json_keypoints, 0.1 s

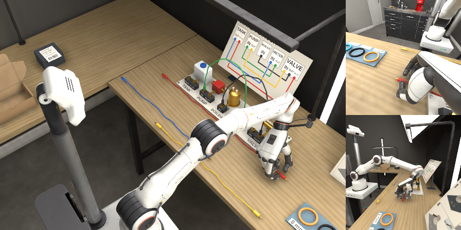R 652 -142 13, 6 -46 -89, -100 -5 -4, 9, tips 25 45 154, 25 89 157, 9 61 106, -14 57 93, -30 55 85. Base. Camera -172 -608 1373, 36 55 -75, 81 -58 -3
{"arm": {"points": [645.4, -87.4, 119.4, 666.5, -141.6, 13.5, 637.7, -143.1, 12.5], "thumb": [24.6, 44.9, 154.4], "index": [24.7, 88.7, 156.6], "middle": [9.2, 61.3, 105.7], "ring": [-14.2, 57.2, 93.5], "little": [-30.2, 55.4, 84.9]}, "base": [0.0, 0.0, 0.000]}

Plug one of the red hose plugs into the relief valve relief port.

{"arm": {"points": [645.0, -89.3, 108.8, 666.2, -143.5, 2.9, 637.5, -145.1, 1.9], "thumb": [24.7, 44.6, 154.4], "index": [24.5, 88.1, 156.4], "middle": [9.1, 61.5, 106.0], "ring": [-14.3, 57.2, 93.6], "little": [-30.4, 55.6, 84.7]}}
